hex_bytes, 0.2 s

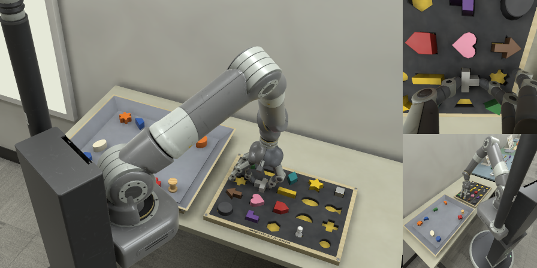R 235 1197 1204, -3 100 1, -92 -3 39, 38, tips 0 -30 176, 30 100 174, 0 30 178, -30 100 174. Base. Camera 2042, 1 64 77, 100 -2 0

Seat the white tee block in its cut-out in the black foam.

7FB8007E8800800800B5B8007DF800800800800800828804800800800800800800
